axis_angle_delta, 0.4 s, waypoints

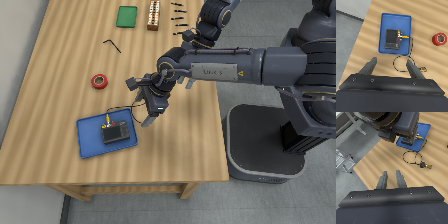R 557 155 157, 29 59 -76, 80 -58 -14, 24. L 684 258 124, 40 16 -90, 37 -93 0, 85. Camera 583 592 775, 3 -46 -89, -99 -11 3

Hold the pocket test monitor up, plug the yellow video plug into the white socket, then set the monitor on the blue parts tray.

done
